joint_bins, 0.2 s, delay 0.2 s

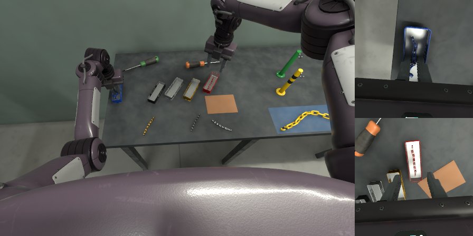R joints 97 15 -124 49 -69 26 -21, 640 -204 901, 0 0 -100, -53 -85 0, 50. L joints 32 2 6 64 -18 -94 18, 614 257 796, 4 0 -100, 11 -99 0, 12. Torso joints 733. Camera 122 -4 1424, 46 -3 -89, -6 -100 0

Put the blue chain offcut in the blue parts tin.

128 128 128 128 128 128 128 117 128 128 129 130 128 126 128 29 128
